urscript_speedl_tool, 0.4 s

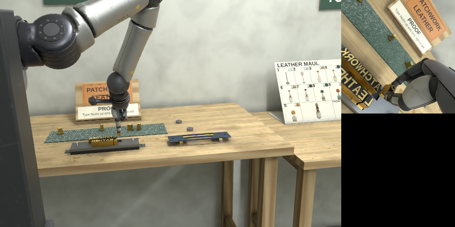R -192 369 1115, 0 100 0, -14 0 99, 5, tips 13 27 104, 13 50 106, 5 38 52, -8 36 46. Base. Camera 435, -1 28 96, 100 3 0

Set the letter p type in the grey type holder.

speedl(in_tool([0.001, 0.000, 0.001, 0.01, 0.02, 0.02]), a=5)
rq_move(255)
set_thumb([0.000, 0.000, 0.000])
set_index([0.000, 0.000, 0.000])
set_middle([0.000, 0.000, 0.000])
set_ring([0.000, 0.000, 0.000])
set_base([0.000, 0.000, 0.000])
